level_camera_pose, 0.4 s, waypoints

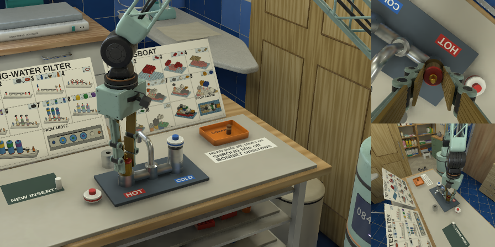R -166 789 1346, 0 100 0, -55 0 -84, 34. Camera 886, 0 44 90, 100 -1 0
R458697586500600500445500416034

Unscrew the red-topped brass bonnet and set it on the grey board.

R458697586500600500465500406000
